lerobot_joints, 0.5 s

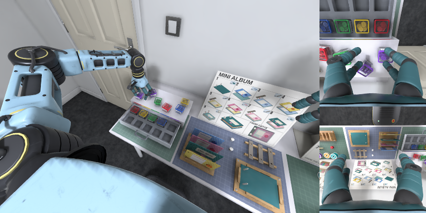R joints 157 52 -120 109 -46 103 142, 357 -220 1231, 0 0 -100, 0 100 0, 112, tips 19 -66 131, 19 66 131, -19 66 131, -19 -66 131. L joints 102 63 -114 96 95 -76 -60, 486 338 926, 0 -1 -100, 2 100 -1, 50, tips 18 33 131, 19 -33 131, -19 -32 131, -19 33 131. Torso joints 711. Base. Head 27 52. Camera 120 35 1404, 55 28 -79, 45 -89 0
{"right_j1.pos": 157.1, "right_j2.pos": 52.0, "right_j3.pos": -120.1, "right_j4.pos": 109.5, "right_j5.pos": -45.9, "right_j6.pos": 102.6, "right_j7.pos": 141.6, "right_grip.pos": 100, "right_thumb_x.pos": 18.6, "right_thumb_y.pos": -65.9, "right_thumb_z.pos": 131.1, "right_index_x.pos": 18.6, "right_index_y.pos": 65.8, "right_index_z.pos": 131.2, "right_middle_x.pos": -18.6, "right_middle_y.pos": 65.8, "right_middle_z.pos": 131.2, "right_ring_x.pos": -18.6, "right_ring_y.pos": -65.7, "right_ring_z.pos": 131.2, "left_j1.pos": 102.0, "left_j2.pos": 62.9, "left_j3.pos": -114.1, "left_j4.pos": 95.7, "left_j5.pos": 94.7, "left_j6.pos": -75.9, "left_j7.pos": -60.0, "left_grip.pos": 45, "left_thumb_x.pos": 18.3, "left_thumb_y.pos": 32.9, "left_thumb_z.pos": 131.3, "left_index_x.pos": 18.6, "left_index_y.pos": -33.2, "left_index_z.pos": 130.9, "left_middle_x.pos": -18.6, "left_middle_y.pos": -32.5, "left_middle_z.pos": 130.6, "left_ring_x.pos": -18.6, "left_ring_y.pos": 32.8, "left_ring_z.pos": 131.4, "t1.pos": 710.6, "forward.pos": 0.0, "left.pos": 0.0, "turn_left.pos": 0.0, "pan.pos": 26.9, "tilt.pos": 52.0}

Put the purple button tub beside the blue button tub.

{"right_j1.pos": 157.1, "right_j2.pos": 52.0, "right_j3.pos": -120.1, "right_j4.pos": 109.4, "right_j5.pos": -45.9, "right_j6.pos": 102.7, "right_j7.pos": 141.6, "right_grip.pos": 100, "right_thumb_x.pos": 18.6, "right_thumb_y.pos": -65.8, "right_thumb_z.pos": 131.2, "right_index_x.pos": 18.6, "right_index_y.pos": 65.7, "right_index_z.pos": 131.2, "right_middle_x.pos": -18.6, "right_middle_y.pos": 65.7, "right_middle_z.pos": 131.2, "right_ring_x.pos": -18.6, "right_ring_y.pos": -65.7, "right_ring_z.pos": 131.2, "left_j1.pos": 101.5, "left_j2.pos": 63.4, "left_j3.pos": -114.2, "left_j4.pos": 89.1, "left_j5.pos": 95.3, "left_j6.pos": -76.0, "left_j7.pos": -67.1, "left_grip.pos": 45, "left_thumb_x.pos": 18.2, "left_thumb_y.pos": 32.9, "left_thumb_z.pos": 131.4, "left_index_x.pos": 18.6, "left_index_y.pos": -33.2, "left_index_z.pos": 130.5, "left_middle_x.pos": -18.6, "left_middle_y.pos": -32.4, "left_middle_z.pos": 130.6, "left_ring_x.pos": -18.6, "left_ring_y.pos": 32.7, "left_ring_z.pos": 131.5, "t1.pos": 710.3, "forward.pos": 0.1, "left.pos": 0.0, "turn_left.pos": 0.0, "pan.pos": 26.9, "tilt.pos": 52.0}
